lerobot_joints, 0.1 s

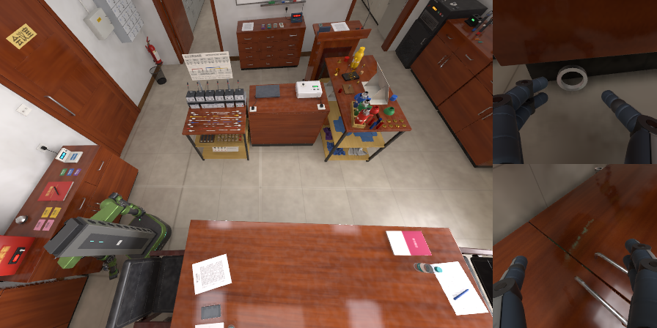R joints 5 -1 136 12 -112 -90, 458 -124 418, 25 76 -60, -28 65 70, 126, tips 0 -75 146, 12 74 147, -12 74 147. L joints 98 6 40 55 -98 -45, 262 508 49, 90 29 -32, 27 -96 -10, 72, tips 0 45 145, 12 -44 146, -12 -44 147. Torso joints 23. Base. Camera -1366 -611 2330, 29 -36 -88, -87 -49 -9
{"right_j1.pos": 5.1, "right_j2.pos": -1.2, "right_j3.pos": 135.6, "right_j4.pos": 12.2, "right_j5.pos": -112.2, "right_j6.pos": -89.7, "right_grip.pos": 100, "right_thumb_x.pos": 0.0, "right_thumb_y.pos": -74.9, "right_thumb_z.pos": 145.6, "right_index_x.pos": 11.5, "right_index_y.pos": 73.7, "right_index_z.pos": 146.7, "right_middle_x.pos": -11.5, "right_middle_y.pos": 73.7, "right_middle_z.pos": 146.7, "left_j1.pos": 97.6, "left_j2.pos": 5.5, "left_j3.pos": 40.0, "left_j4.pos": 54.6, "left_j5.pos": -98.0, "left_j6.pos": -44.5, "left_grip.pos": 57, "left_thumb_x.pos": 0.0, "left_thumb_y.pos": 45.1, "left_thumb_z.pos": 144.9, "left_index_x.pos": 11.5, "left_index_y.pos": -43.7, "left_index_z.pos": 146.4, "left_middle_x.pos": -11.5, "left_middle_y.pos": -44.1, "left_middle_z.pos": 146.6, "t1.pos": 22.7, "forward.pos": 0.0, "left.pos": 0.0, "turn_left.pos": 0.0}

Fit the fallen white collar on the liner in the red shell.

{"right_j1.pos": 5.1, "right_j2.pos": -1.2, "right_j3.pos": 135.5, "right_j4.pos": 12.2, "right_j5.pos": -112.1, "right_j6.pos": -89.7, "right_grip.pos": 100, "right_thumb_x.pos": 0.0, "right_thumb_y.pos": -74.9, "right_thumb_z.pos": 145.6, "right_index_x.pos": 11.5, "right_index_y.pos": 73.7, "right_index_z.pos": 146.7, "right_middle_x.pos": -11.5, "right_middle_y.pos": 73.7, "right_middle_z.pos": 146.7, "left_j1.pos": 95.6, "left_j2.pos": 6.1, "left_j3.pos": 37.5, "left_j4.pos": 57.0, "left_j5.pos": -93.8, "left_j6.pos": -47.2, "left_grip.pos": 57, "left_thumb_x.pos": 0.0, "left_thumb_y.pos": 45.4, "left_thumb_z.pos": 144.9, "left_index_x.pos": 11.5, "left_index_y.pos": -44.4, "left_index_z.pos": 146.4, "left_middle_x.pos": -11.5, "left_middle_y.pos": -44.4, "left_middle_z.pos": 146.3, "t1.pos": 22.7, "forward.pos": 0.0, "left.pos": 0.0, "turn_left.pos": 0.0}
